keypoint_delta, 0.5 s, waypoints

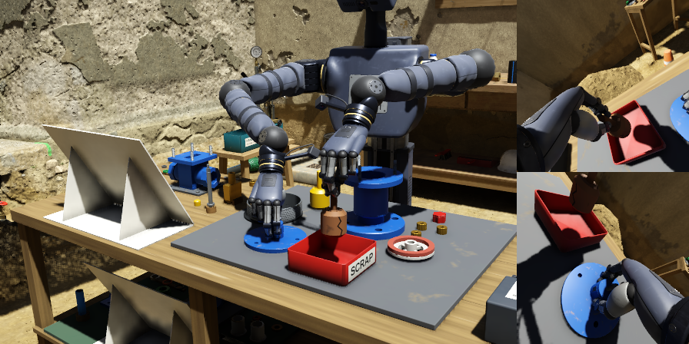R 18 497 1234, 0 100 -1, -20 -1 -98, 30, tips 15 24 124, 23 69 125, 5 70 125, -10 43 56, -22 42 51. L 139 354 1087, -6 99 -8, 59 11 80, 5, tips 15 -35 124, 24 -55 126, 6 -56 125, -10 -43 56, -22 -42 51. Camera 536, -1 27 96, 100 5 0

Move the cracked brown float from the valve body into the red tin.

R500500500496500485502501515t503540482i498479493m500478491r500500500l500500500 L499559500498500496504501504t501490497i499506498m500504498r500500500l500500500
